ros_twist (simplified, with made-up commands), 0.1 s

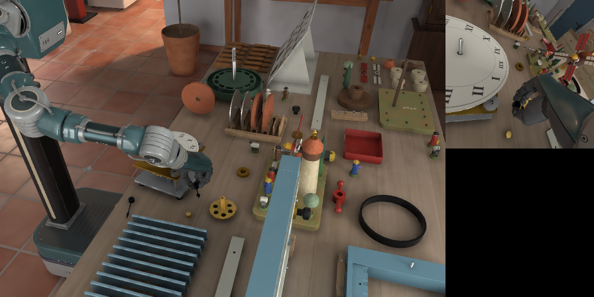R 681 -282 875, -1 0 -100, 64 77 0, 9, tips 15 34 124, 24 59 125, 6 58 125, -10 42 57, -22 42 51. Base. Camera 968 -1025 1622, -21 76 -62, 97 25 -2

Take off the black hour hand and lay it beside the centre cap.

twist: {linear: {x: -0.006, y: -0.003, z: -0.133}, angular: {x: 0.02, y: -0.01, z: 0.01}}
gripper: {position: 0.000}
thumb: {thumb_x: 0.000, thumb_y: 0.000, thumb_z: 0.000}
index: {index_x: 0.000, index_y: 0.000, index_z: 0.000}
middle: {middle_x: 0.000, middle_y: 0.000, middle_z: 0.000}
ring: {ring_x: 0.000, ring_y: 0.000, ring_z: 0.000}
little: {little_x: 0.000, little_y: 0.000, little_z: 0.000}
cmd_vel: {linear: {x: 0.000, y: 0.000}, angular: {z: 0.00}}
